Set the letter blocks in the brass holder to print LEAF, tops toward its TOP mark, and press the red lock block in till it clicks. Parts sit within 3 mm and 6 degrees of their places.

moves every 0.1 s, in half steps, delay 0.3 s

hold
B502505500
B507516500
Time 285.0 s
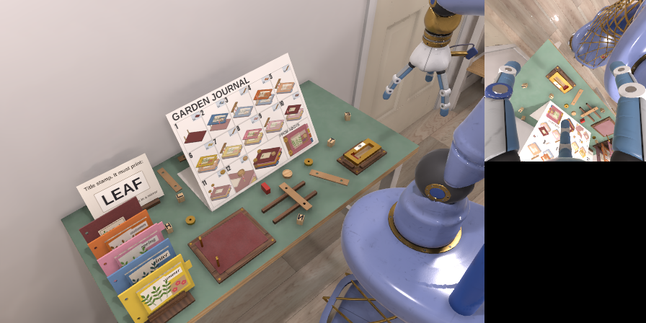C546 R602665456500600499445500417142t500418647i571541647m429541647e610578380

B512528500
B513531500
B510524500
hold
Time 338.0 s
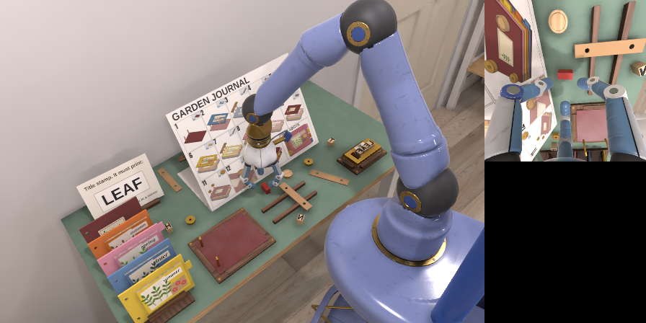C546 R498713434500600500505500400044t500469646i526515647m474515647e547590411

R500522498
R500524500500502502500
R500524500
R500520500
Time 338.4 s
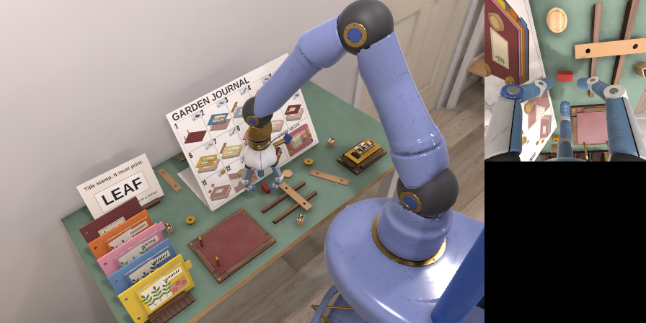C546 R498716434500600499504499400044t500469646i526515647m474515647e546592413

R500516500
R502510500
R500506500
hold
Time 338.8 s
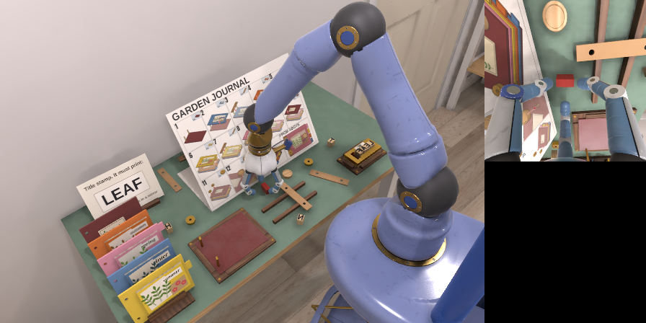C546 R498721434500600500503500400044t500469646i526515647m474515647e544594415

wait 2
Rt500502500i497498500m503498500
Rt500508500i493496500m508496500
Rt500512500i491494500m509495500
Rt500503499i495497498m505497498
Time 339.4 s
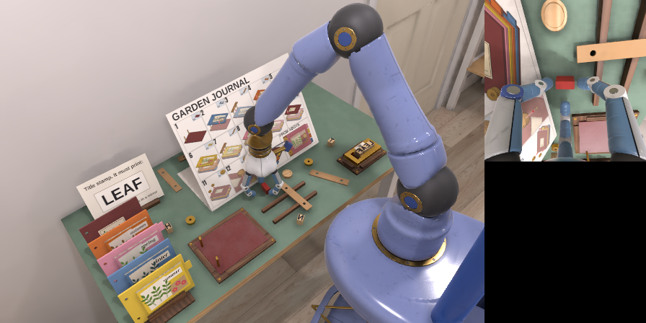C546 R498721434500600500503500400042t500471646i525514647m475514647e543594415

Rt500505498i492495496m508495496
Rt500507496i489492494m509495495
Ri491493496
Rt500509497i493492497m505497498
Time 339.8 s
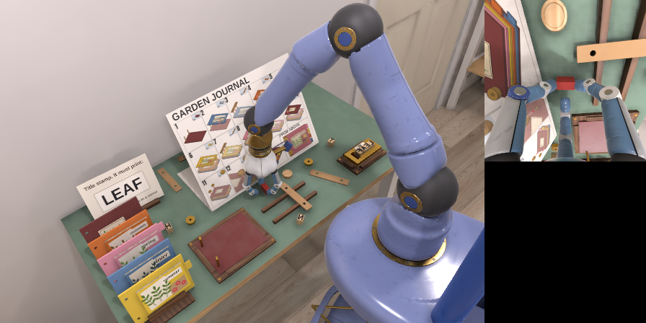C546 R498721434500600500503500400029t500475646i519512646m483510645e543594415

Ri494491497
Ri495490497
Ri494489496
R502498500
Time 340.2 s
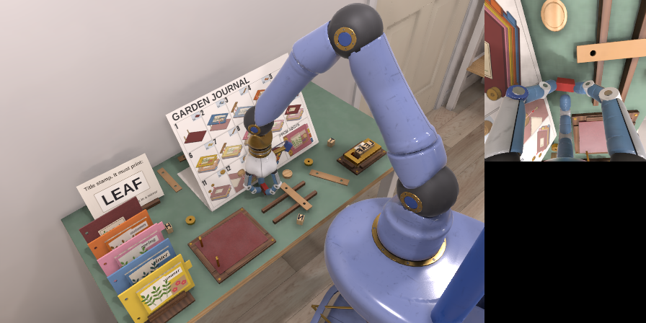C546 R498721434500600500503500400021t500477646i517514646m491505642e543594415

R502490500
R500476500
R500452500500500498500e516478475
R504434502500500496500
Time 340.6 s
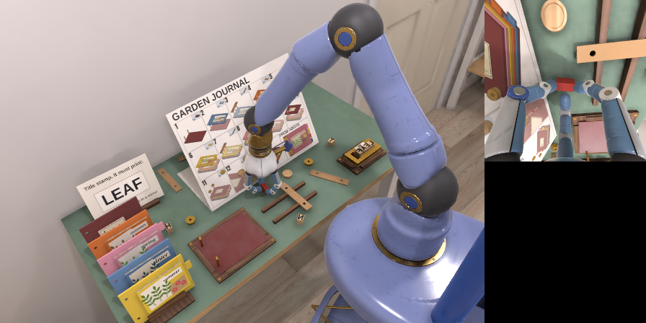C546 R498721434500600500503500400021t500477646i517513646m491505642e544594414

R512434505502498496500i494488496
R527446508502498494500
R549466517501498492500
R570484523501496492500
